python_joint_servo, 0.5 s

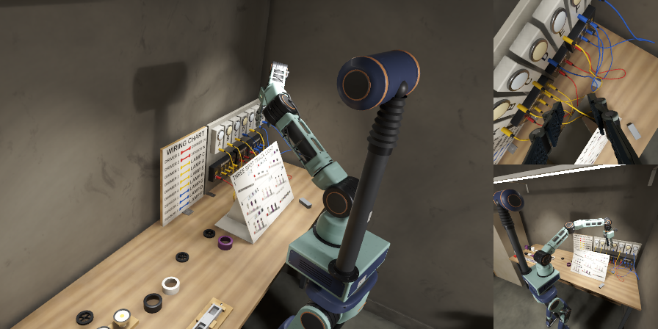R joints -1 59 -75 58 63 79 -26, 643 -329 353, 25 -14 -96, -48 -88 1, 45. Torso joints 424. Base. Camera -388 1001 1036, 56 -68 -48, -73 -68 10
arm.servo_j([-0.022, 1.035, -1.302, 1.010, 1.101, 1.383, -0.450])
arm.gripper.move(0.045)
torso.move(0.424)
base.move(0.000, 0.000, 0.000)

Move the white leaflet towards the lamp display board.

arm.servo_j([-0.053, 1.043, -1.330, 1.053, 1.109, 1.310, -0.322])
